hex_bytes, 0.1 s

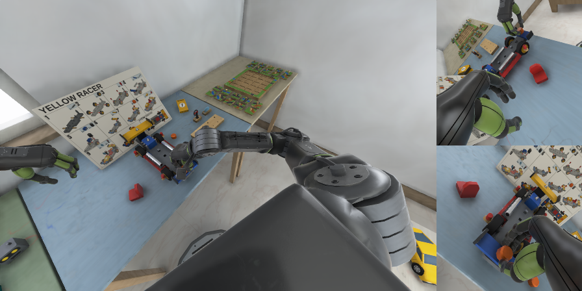R -128 494 284, -1 100 0, -89 -1 46, 21, tips 15 29 124, 24 65 125, 6 65 125, -10 41 57, -21 39 52. L -468 404 201, -1 100 0, -84 -1 -55, 33, tips 16 -23 124, 24 -70 126, 6 -71 125, -10 -41 66, -21 -39 59. Base. Camera 583, 0 78 62, 100 0 0

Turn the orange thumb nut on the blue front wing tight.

7FD8047FB7FF7FEA4BF0C800800800800800800800800800800800800800800800800800800800800800A97800800800800800800800800800800800800800800800800800800
